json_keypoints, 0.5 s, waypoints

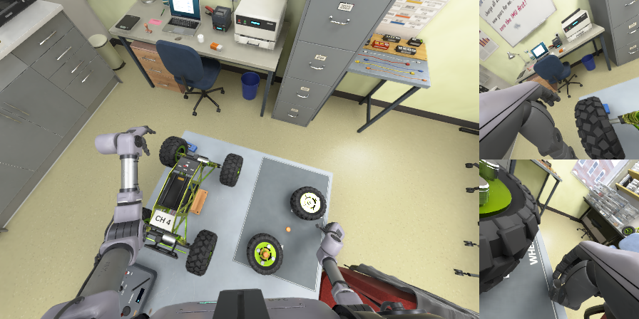R 163 -508 760, 0 0 -100, 43 -90 0, 15, tips 15 29 124, 22 59 125, 5 58 125, -11 40 66, -27 38 60. L 593 424 1073, 0 0 -100, -100 0 0, 96, tips 15 12 123, 26 -105 124, 5 -106 125, -16 -106 122, -40 -102 103. Base. Camera 216 -2 1773, 36 -1 -93, -4 -100 0
{"right": {"points": [162.9, -507.5, 879.5, 155.3, -492.1, 759.5, 170.1, -523.4, 759.6], "thumb": [15.1, 29.1, 124.1], "index": [21.5, 59.2, 124.8], "middle": [5.0, 58.2, 125.3], "ring": [-11.3, 40.3, 66.3], "little": [-27.0, 37.6, 59.8]}, "left": {"points": [592.5, 424.1, 1192.8, 534.5, 424.0, 1072.8, 650.5, 424.1, 1072.8], "thumb": [15.0, 12.0, 123.1], "index": [25.9, -105.4, 124.4], "middle": [5.0, -106.2, 125.3], "ring": [-16.1, -106.3, 121.7], "little": [-39.7, -102.0, 103.2]}, "base": [0.0, 0.0, 0.000]}

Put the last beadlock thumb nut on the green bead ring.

{"right": {"points": [174.7, -494.5, 943.3, 170.3, -485.6, 823.3, 178.8, -503.7, 823.3], "thumb": [15.9, 43.0, 120.8], "index": [20.4, 51.6, 123.4], "middle": [5.0, 54.7, 123.1], "ring": [-11.4, 40.4, 61.0], "little": [-27.1, 37.6, 55.5]}, "base": [0.1, -0.1, 0.000]}
